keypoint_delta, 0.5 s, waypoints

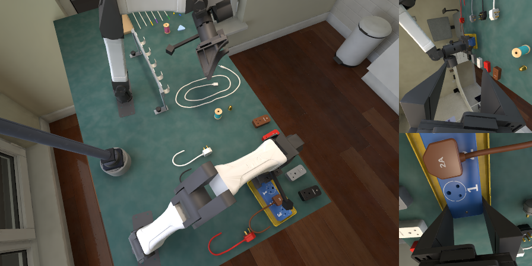R 220 731 133, -2 100 -1, -87 -2 -49, 54. L 20 522 446, 32 43 -84, 15 86 49, 66. Camera 754, -1 91 41, 100 1 0

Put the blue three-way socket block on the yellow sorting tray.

R500502500515500506489499491 L500500500500497498501504502
